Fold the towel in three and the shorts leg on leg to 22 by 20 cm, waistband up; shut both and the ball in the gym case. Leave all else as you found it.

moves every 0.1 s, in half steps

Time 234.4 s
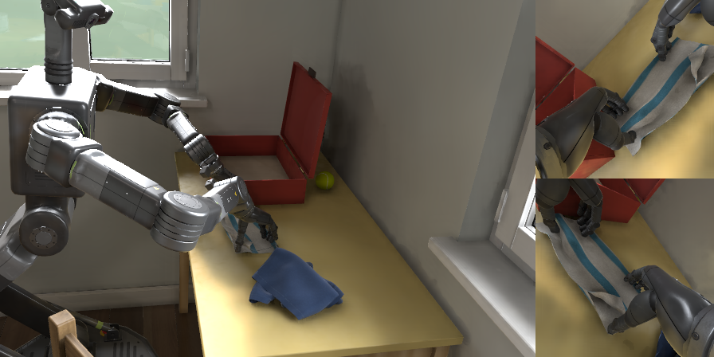C525 R504695570500600501571499570092t515494625i521600626m504601625r488596622l472597606e466628478 L488695613501600500401501490039t515481624i521426625m504426625r487427622l472424609e422638679

R498476499499498497500t500499500i500501500m500499500r500505500 L498476499
R498476499t500503501i500499500 L498476499
R496476501500500500500t500499500i500504499m500499500 L496478499
R494478498t500502500i500499499m500498500r500498500l500498501 L494478498499500502500
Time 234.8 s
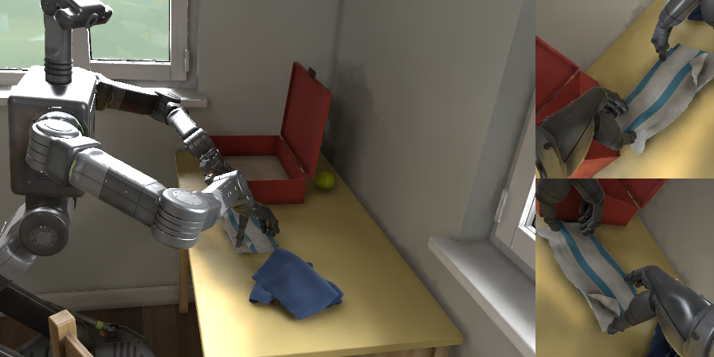C525 R504690570501600501571499571092t515494625i521601626m504601625r488601622l472601604e467626478 L487690613501600500401501490040t515481624i521426625m504426625r487425622l472423609e422636680

R493478496t500503501i500499500r500495500l500496502 L492478498
R491480495t500499500i500501500m500499500r500499500l500499500 L490478497
R489480494497500501500t500503500i500496500m500495500r500496500l500499500 L489480496
R491484495t500502499i500496500 L489484494
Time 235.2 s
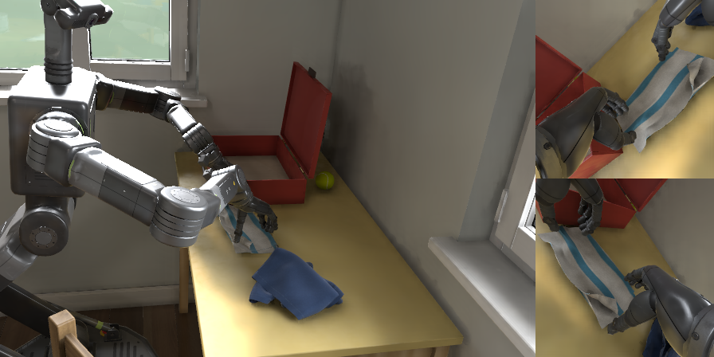C525 R503687569501600500571499570089t515495625i521599626m504598625r488598622l472598605e466624476 L486686613500600500401500490040t515481624i521426625m504426625r487425622l472423609e423635680

R493486496l500498502 L491488495499500502500
R495492496t500502499i500498499 L492492498
Rt500505501i500497500m500498500
Rt500501500i500499500m500501500l501499501
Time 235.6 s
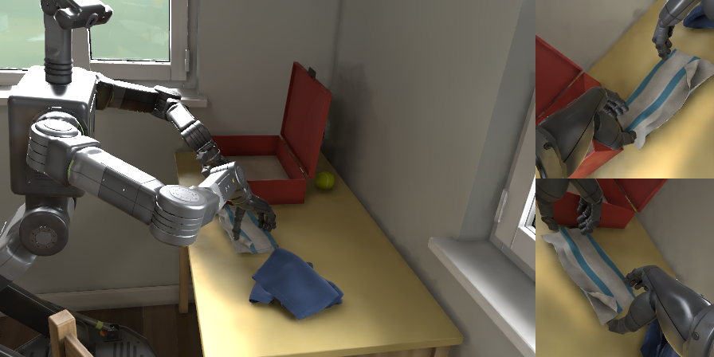C525 R502685569500600500571500570080t515500624i521594625m504594625r488595622l472596606e466624476 L485685612500600499401499490040t515481624i521426625m504426625r487425622l472423609e423634680

Rm500501500
Rm500501500
R497500501
R497510503499500502500
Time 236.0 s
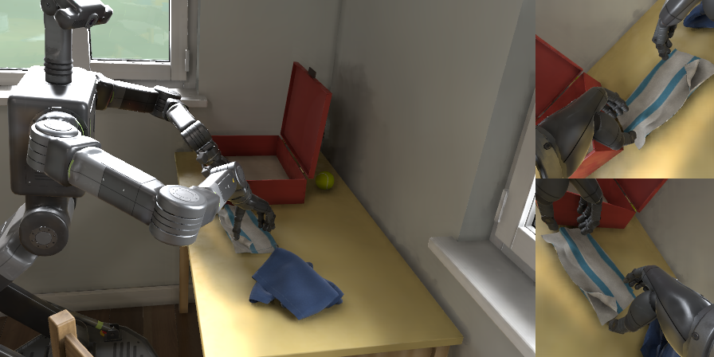C525 R502685569500600500571500570081t515499624i521594626m504595625r488595622l473594607e466624476 L485685612500600499401499490040t515481624i521426625m504426625r487425622l472423609e423634680

R496520507497500503500
R497528510496500505500
R498528508496500505500e508506521
R496526505497500503500
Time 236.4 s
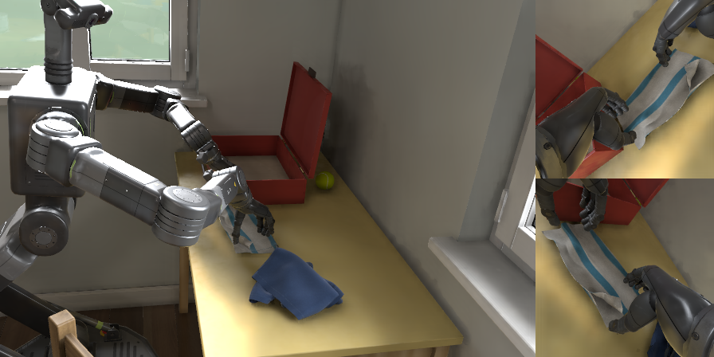C525 R502690570497600498571503570081t515499624i521594626m504595625r488595622l473594607e467625479 L485685612500600499401499490040t515481624i521426625m504426625r487425622l472423609e423634680

R494518500497500501500
R486514491 L498498499
R477506480
R465502466
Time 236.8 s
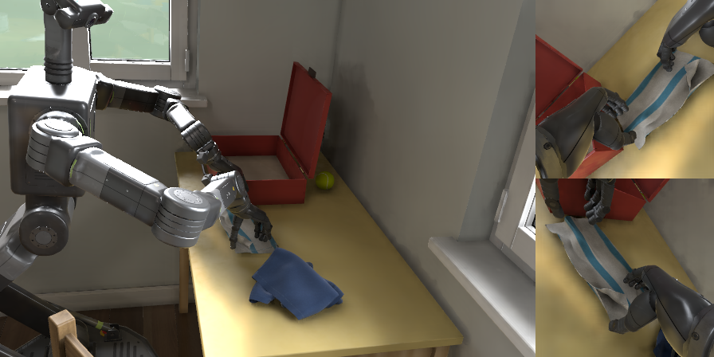C525 R500693569496600497571505570081t515499624i521594626m504595625r488595622l473594607e467626478 L485685612499600499401499490040t515481624i521426625m504426625r487425622l472423609e423634680

R455502456
R452502453
R451500455
R451498457
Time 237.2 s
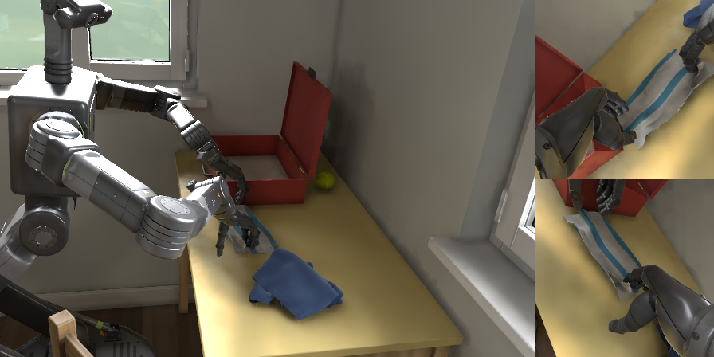C525 R490694560497600497571505570081t515499624i521594626m504595625r488595622l473594607e461627468 L485685612500600499401499490040t515481624i521426625m504426625r487425622l472423609e423634680

R453498458
R458498459e472488462
R464494461
R474484464500502500500
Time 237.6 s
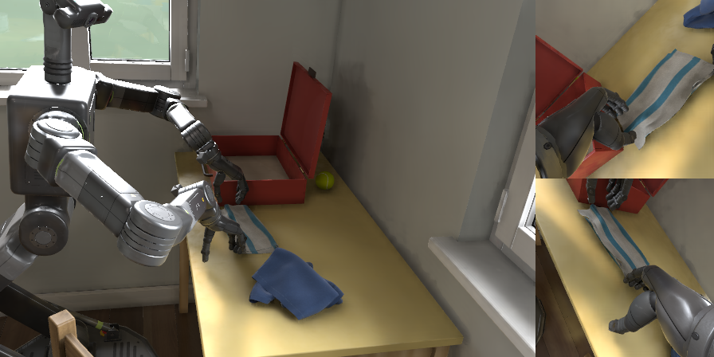C525 R483694553496600497571505570081t515499624i521594626m504595625r488595622l473594607e455625460 L485685612500600499401499490040t515481624i521426625m504426625r487425622l472423609e423634680

R478474464500506500500
R484458464500508500500
R486448464500510500500
R493446464501510498500
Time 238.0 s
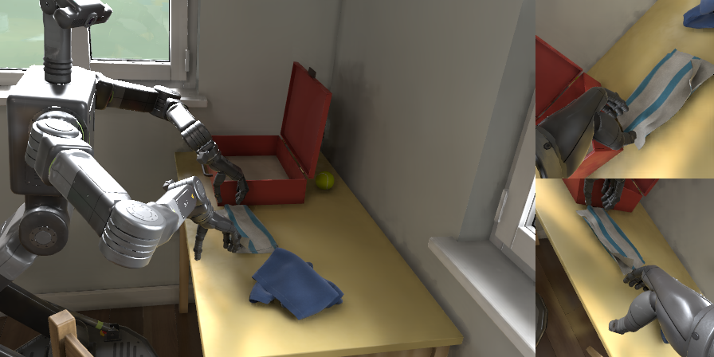C525 R479687544497600497574504567081t515499624i521594626m504595625r488595622l473594607e449621453 L485685612499600499401499490040t515481624i521426625m504426625r487425622l472423609e423634680

R499450464501510498500
R504456461501508498500
R506458462502508501500
R506460460502508501500
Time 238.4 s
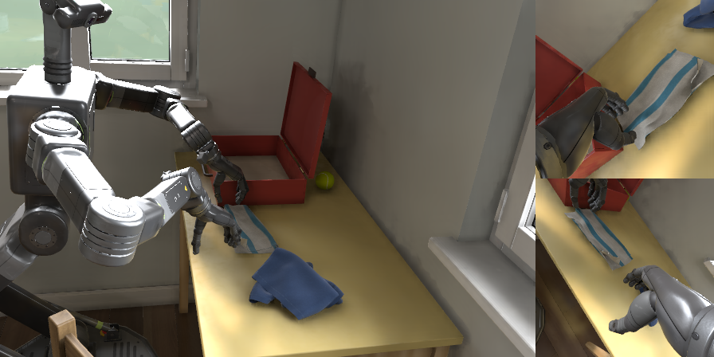C525 R479678537498600498578503562081t515499624i521594626m504595625r488595622l473594607e442617446 L485685612499600499401499490040t515481624i521426625m504426625r487425622l472423609e423634680

R506460460501506498500
R509462459501506498500
R507464458501506498500
R508464456500506500500
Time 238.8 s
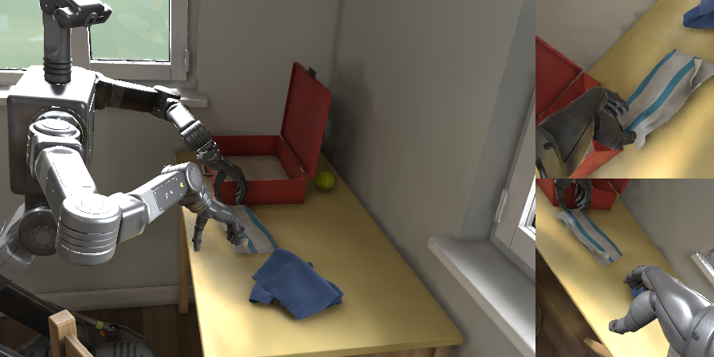C525 R481671528498600500581502558081t515499624i521594626m504595625r488595622l473594607e433613441 L485685612499600499401499490040t515481624i521426625m504426625r487425622l472423609e423634680

R507464458500506500500
R508468461500506500500
R508470463501506498500
R505476464
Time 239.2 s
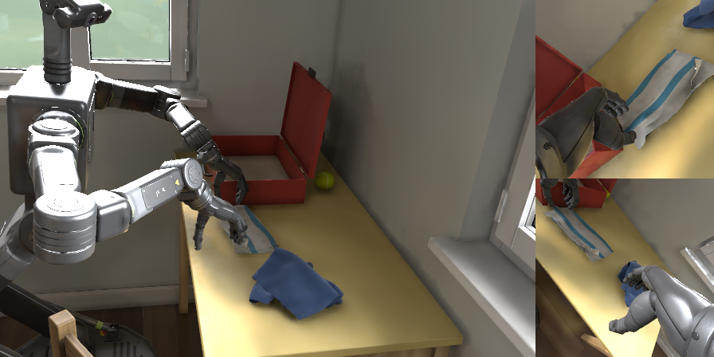C525 R483664520499600500584501555081t515499624i521594626m504595625r488595622l473594607e426611437 L485685612500600499401499490040t515481624i521426625m504426625r487425622l472423609e423634680

R506478468501502498500
R505480472500502500500
R504482474500502500500
R502486480500502500500
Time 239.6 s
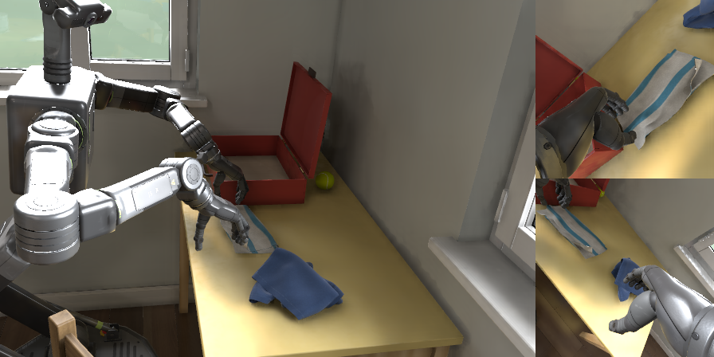C525 R484661514499600500584501554081t515499624i521594626m504595625r488595622l473594607e420609435 L485685612500600499401499490040t515481624i521426625m504426625r487425622l472423609e423634680

R503490484
hold
R501496498
hold
hold
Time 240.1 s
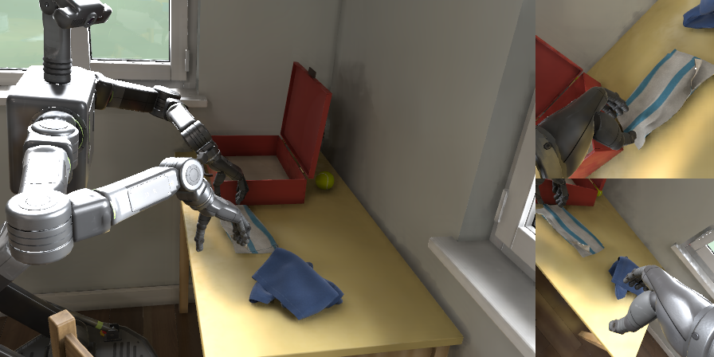C525 R485659511499600500585500553081t515499624i521594626m504595625r488595622l473594607e418609435 L485685612500600499401499490040t515481624i521426625m504426625r487425622l472423609e423634680

hold
hold
hold
R499498504
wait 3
L501496498500504500500t500501500i500499500m500499500r500499500l500499500
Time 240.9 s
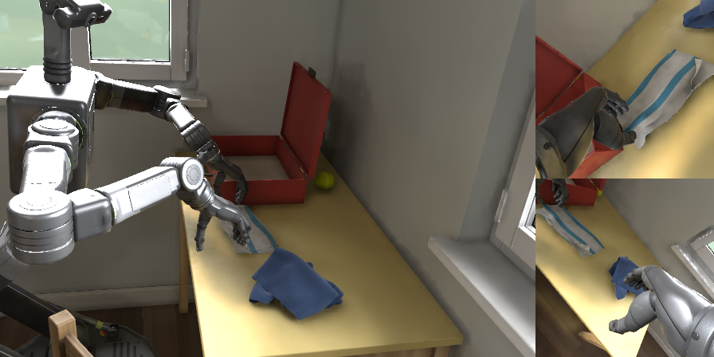C525 R485660512499600500585500553081t515499624i521594626m504595625r488595622l473594607e418609435 L485685612500600499401499490040t515481624i521426625m504426625r487425622l472423609e423634680

L504494495500508500500t500502500i500498500m500498500r500498500l500497500
L507492492501512498500
L507490490501514498500t500503500i500498500m500498500r500497500l500498500
L508490488500516500500i500498500m500498500l501498500
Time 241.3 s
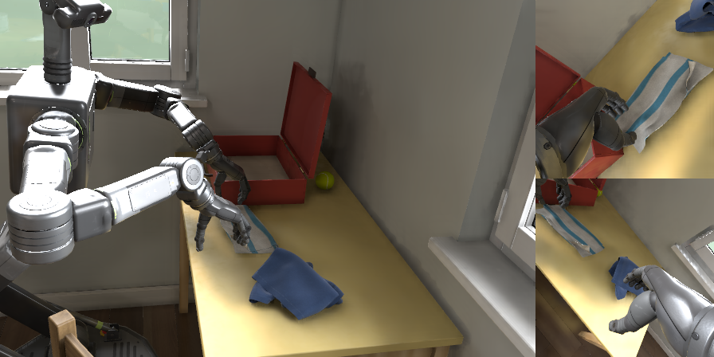C525 R485660512499600500585500553081t515499624i521594626m504595625r488595622l473594607e418609435 L486684610500600500400500497044t515483624i521424625m504424625r487423622l472421609e423633680

L511488487500518500500t500502500i500498500m500498500r500498500
L514488483500520500500t500503500i500497500m500497500r500497500l500497500e511486497
L513488479498522499500e512484495
L514490477498526499500t500504500i500496500m500496500r500496500l500496500
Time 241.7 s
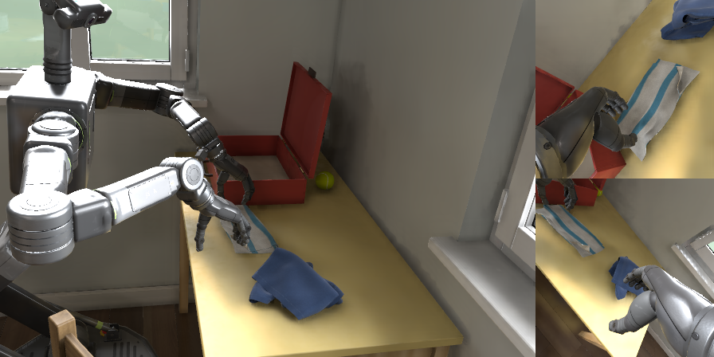C525 R485660512499600500585500553081t515499624i521594626m504595625r488595622l473594607e418609435 L489682606500600500401500511050t515486624i521421625m504420625r487420622l472418609e425631679

L516488478501526498500t500502500i500498500m500498500r500498500l500498500
L516490476500528500500t500504500i500496500m500496500r500497500l500497500
L517490474500528500500t500502500i500498500m500498500l500499500
L515492473498528499500t500503500i500497500m500497500r500497500l500498500
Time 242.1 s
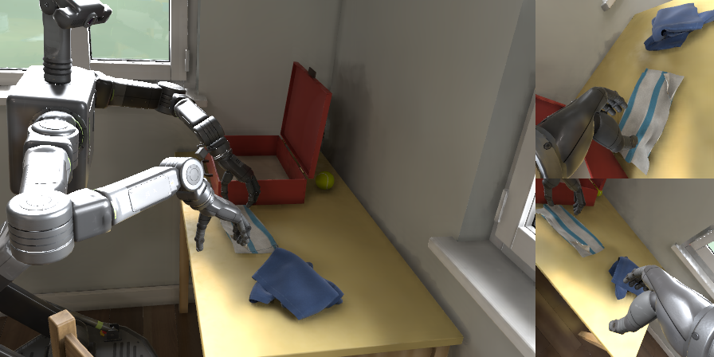C525 R485660512499600500585500553081t515499624i521594626m504595625r488595622l473594607e418609435 L492680601500600500404500530058t514490624i521417625m504416625r487416622l472414609e428629677

L515494473498528499500
L514496475500526500500
L515496473501528498500
L515498471501528498500
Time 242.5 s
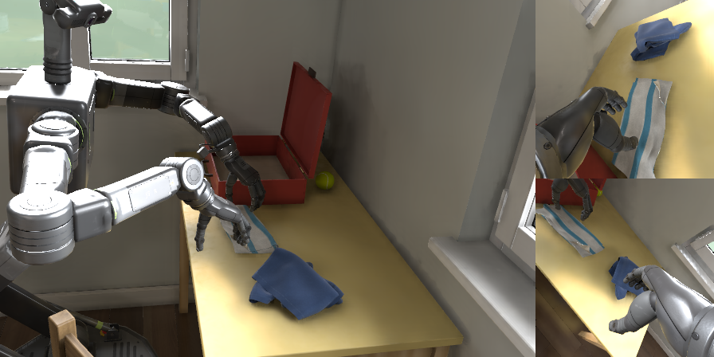C525 R485660512499600500585500553081t515499624i521594626m504595625r488595622l473594607e418609435 L495680596500600500412500547061t514491624i521415625m504415625r487415622l472413609e431628674

L515500471498528499500
L514500471498526499500
L514502471500526500500
L514504469500528500500
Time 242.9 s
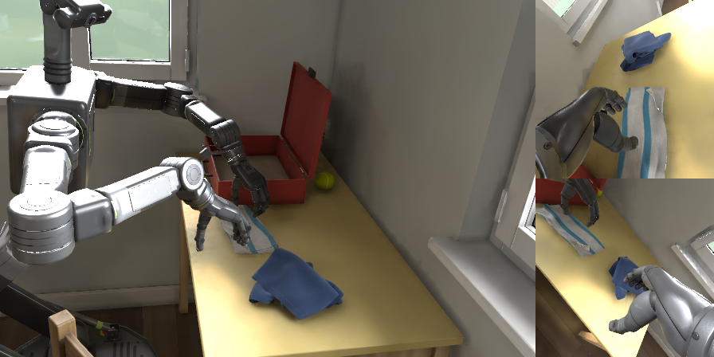C525 R485660512499600500585500553081t515499624i521594626m504595625r488595622l473594607e419609435 L499680589500600500422500563061t514491624i521415625m504415625r487415622l472413609e435628670

L514504469500528500500e522494471
L514506469500528500500
L514506469500526500500
L515508467498528499500
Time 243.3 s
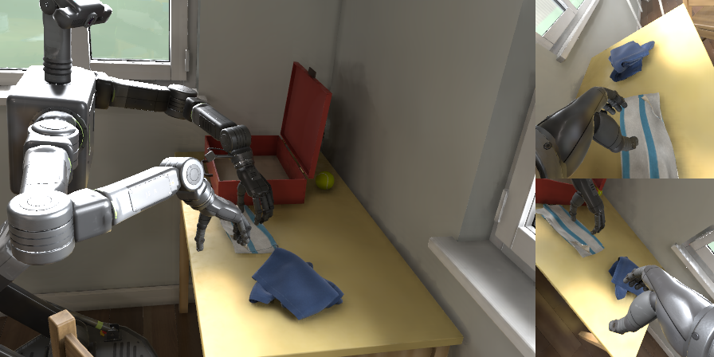C525 R485660512499600500585500553081t515499624i521594626m504595625r488595622l473594607e419609435 L502682583500600501436499577061t514491624i521415625m504415625r487415622l472413609e439627663

L515508467498526499500
L513510466500526500500
L510510468500524500500
L511510472500522500500
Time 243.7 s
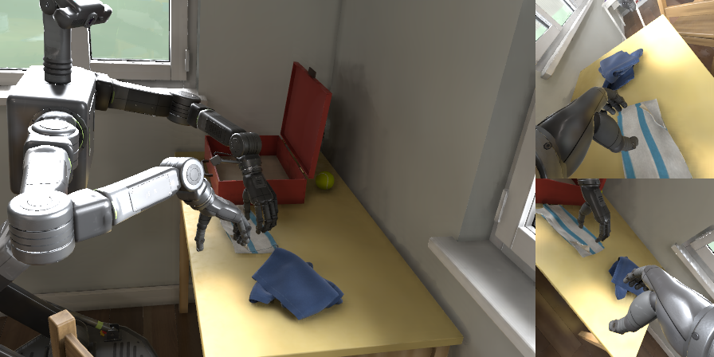C525 R485660512499600500585500553081t515499624i521594626m504595625r488595622l473594607e419609435 L505684576499600500451500587061t514491624i521415625m504415625r487415622l472413609e443630655

L510510476501520498500
L507508479501518498500
L506506481500516500500
L505506485500512500500
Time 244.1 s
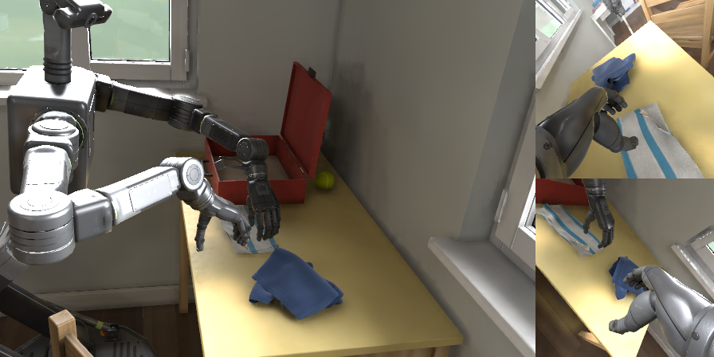C525 R485660512499600500585500553081t515499624i521594626m504595625r488595622l473594607e419609435 L507686571500600501463499593061t514491624i521415625m504415625r487415622l472413609e445632648

L502504486500510500500
L500502494
hold
hold
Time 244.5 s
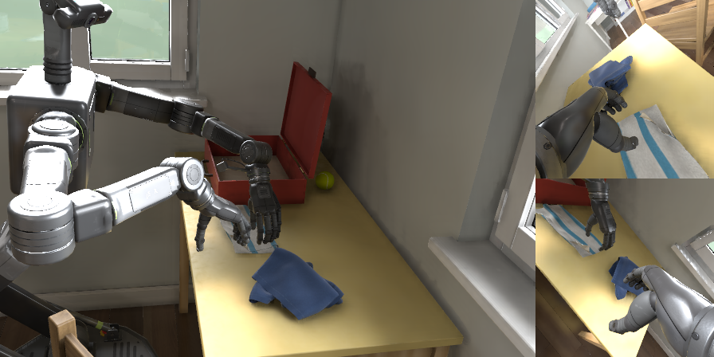C525 R485660512499600500585500553081t515499624i521594626m504595625r488595622l473594607e419609435 L507687569499600501467499594061t514491624i521415625m504415625r487415622l472413609e446632645

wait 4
L499498502
hold
hold
hold
L497502501
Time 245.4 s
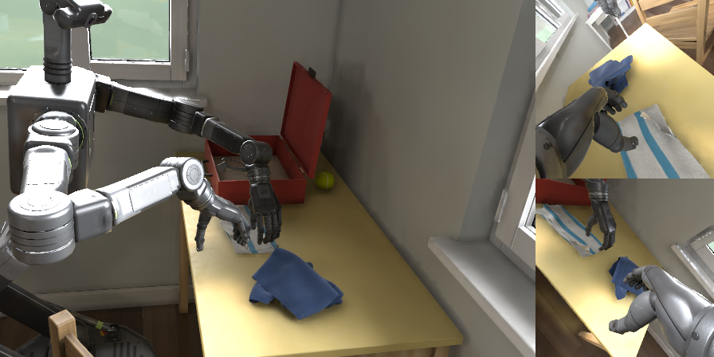C525 R485660512499600500585500553081t515499624i521594626m504595625r488595622l473594607e419609435 L508687569499600501467499594061t514491624i521415625m504415625r487415622l472413609e446632645

L497508501500502500500
L497514501
L497518501500502500500
L496520501501502498500
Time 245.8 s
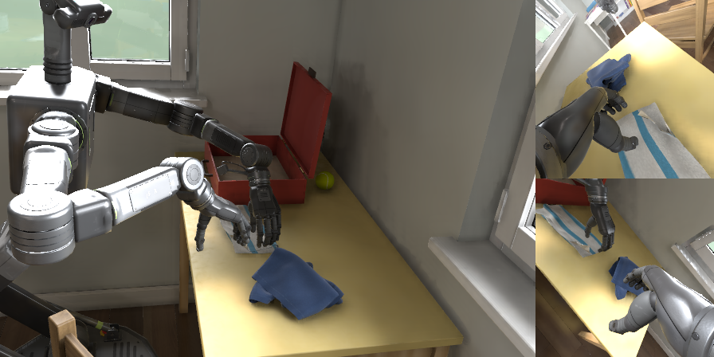C525 R485660512499600500585500553081t515499624i521594626m504595625r488595622l473594607e419609435 L507689569499600501468499595061t514491624i521415625m504415625r487415622l472413609e445634645

L496520499
L496516499500502500500
L498512499500502500500
hold
